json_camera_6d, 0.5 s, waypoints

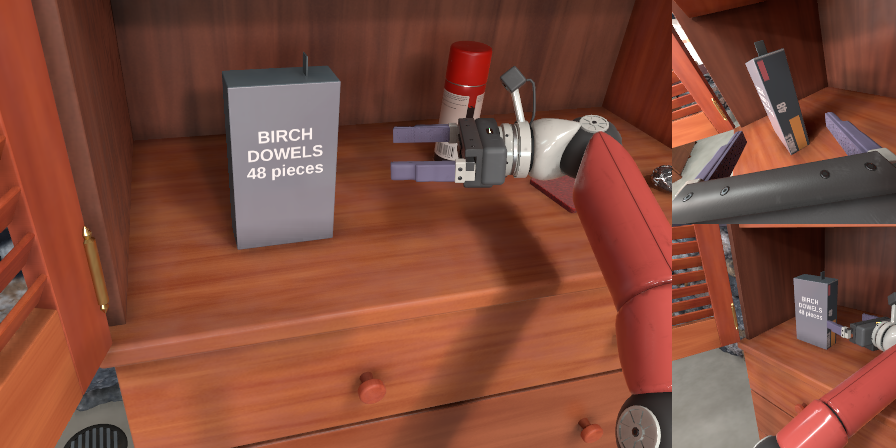R 82 -91 727, -99 0 13, 11 -48 87, 110. Camera 454, 4 -83 -56
{"arm": {"position": [0.082, -0.091, 0.727], "rotation": [-0.062, -0.875, -0.480, 0.111, -0.484, 0.868], "gripper": 0.110}}

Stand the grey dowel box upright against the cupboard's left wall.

{"arm": {"position": [0.076, -0.098, 0.728], "rotation": [0.043, -0.833, -0.552, 0.032, -0.551, 0.834], "gripper": 0.110}}
